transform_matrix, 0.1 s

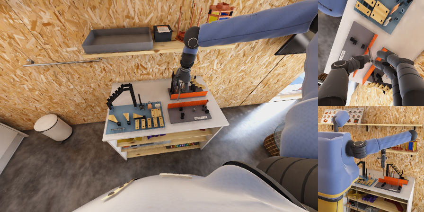R 708 -257 269, 11 0 -99, 90 43 10, 14, tips 0 -15 175, 15 24 178, -15 18 176. Head -9 52. Camera 132 -18 838, 61 -9 -79, -15 -99 0
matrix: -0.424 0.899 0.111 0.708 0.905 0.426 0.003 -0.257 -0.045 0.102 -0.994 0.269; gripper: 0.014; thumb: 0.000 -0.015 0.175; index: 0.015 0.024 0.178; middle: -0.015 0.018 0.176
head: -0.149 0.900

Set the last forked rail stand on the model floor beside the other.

matrix: -0.423 0.900 0.108 0.692 0.905 0.425 -0.001 -0.305 -0.047 0.098 -0.994 0.258; gripper: 0.000; thumb: 0.000 -0.009 0.172; index: 0.015 0.025 0.178; middle: -0.015 0.010 0.173
head: -0.148 0.900
